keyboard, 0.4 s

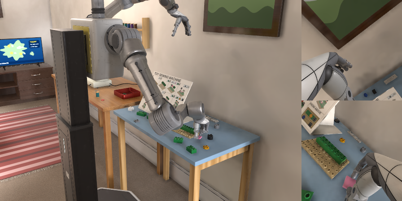R 263 663 1388, -5 100 4, 58 0 81, 13, tips 16 29 122, 18 70 124, 7 48 72, -11 45 64. L 191 132 1746, 0 100 0, -83 0 -56, 104, tips 9 10 133, 25 -112 135, 6 -113 135, -11 -113 131. Base. Camera 687, 0 31 95, 100 1 0

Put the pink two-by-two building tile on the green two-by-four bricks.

R> a24 r20 w56 e7 x13 thumb 0 1 -1 index 0 -1 -1 middle 0 1 -1 ring 0 1 -4
